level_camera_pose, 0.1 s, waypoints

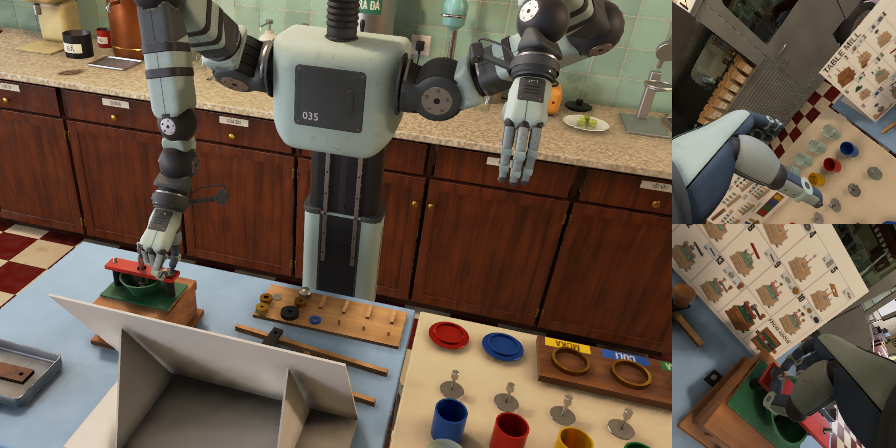R -269 630 870, 0 100 1, -26 1 -97, 9, tips 14 24 91, 15 53 92, 5 38 52, -8 36 47. L 262 331 762, 0 100 0, 25 0 97, 81, tips 13 10 103, 18 -89 104, 3 -89 105, -11 -90 102. Base. Camera 776, 3 51 86, 100 -6 0
R433658467500600501474501403009t500500500i500500500m500500500r500500500 L565583440500600500525500597081t500500500i500500500m500500500r500500500 B500500500

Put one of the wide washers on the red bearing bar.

R433659468500600501474501403000t500505498i501494498m500500501 B499499500
